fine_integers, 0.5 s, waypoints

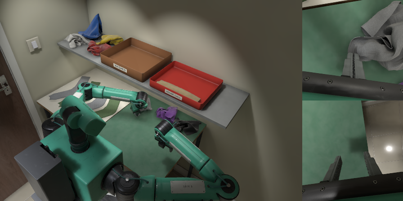R 437 -211 931, 26 1 -97, 0 -100 -1, 50. L 642 176 804, 13 32 -94, 93 -36 1, 2. Base. Camera -263 -590 1960, 61 44 -66, 60 -80 3
43661,-21080,93138,-31060,68,-4111,4972,64197,17649,80389,-24072,-16526,-4343,202,0,0,0

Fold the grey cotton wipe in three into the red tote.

43632,-21077,93146,-31065,70,-4118,4972,58365,16211,82168,-26314,-13491,-4344,0,-8,-1,-1
